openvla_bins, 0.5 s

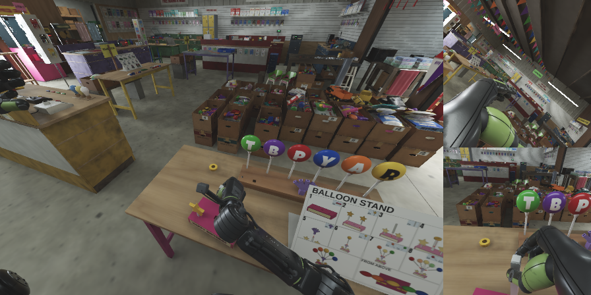R -1 159 575, -38 31 87, 59 -65 49, 4, tips 15 34 124, 16 60 125, 7 45 63, -10 43 56, -22 42 51. L -340 -100 243, 72 -47 51, 68 65 -35, 96, tips 15 12 123, 21 -106 124, 4 -106 125, -13 -107 122, -28 -104 102. Base. Camera 698, 0 -78 -63

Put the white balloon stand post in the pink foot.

119 142 127 127 128 128 1 128 128 128 128 128 128 128 128 128 128 128 128 128 128 128 128 128 128 128 128 128 255 128 128 128 128 128 128 128 128 128 128 128 128 128 128 128 128 128 128
